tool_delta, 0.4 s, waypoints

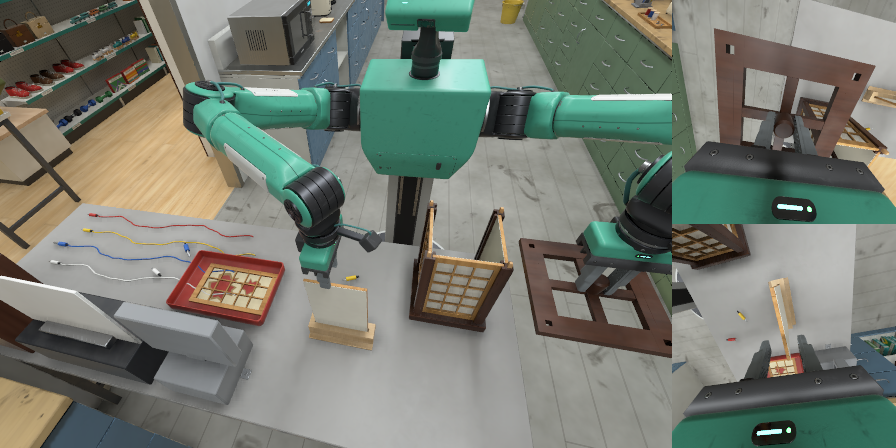R -55 523 357, 1 100 3, -26 3 -97, 40. L 388 477 279, -1 100 -1, -98 0 21, 27. Base. Camera 819, -6 73 68, 100 8 0

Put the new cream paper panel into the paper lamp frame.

R503498518499500498490 L500500499500500500473 B500500500
